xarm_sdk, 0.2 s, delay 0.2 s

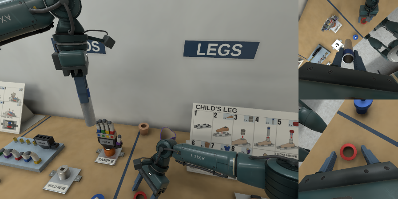R 386 98 22, -40 38 -84, 70 71 -1, 74. L 421 254 402, 0 1 -100, -86 -50 0, 29. Base. Camera 119 17 570, 87 17 -47, 19 -98 0
right.set_servo_cartesian([386.4, 97.9, 22.0, -179.0, -33.2, 134.9])
right.set_gripper_position(570)
left.set_servo_cartesian([420.6, 254.1, 401.5, -179.9, 0.7, -59.7])
left.set_gripper_position(224)
base.move(0.0, 0.0, 0.0)

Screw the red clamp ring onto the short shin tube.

right.set_servo_cartesian([386.3, 98.5, 21.4, -179.2, -33.2, 134.9])
right.set_gripper_position(261)
left.set_servo_cartesian([420.4, 254.1, 401.9, -179.9, 0.7, -59.7])
left.set_gripper_position(0)
base.move(0.1, -0.3, 0.0)
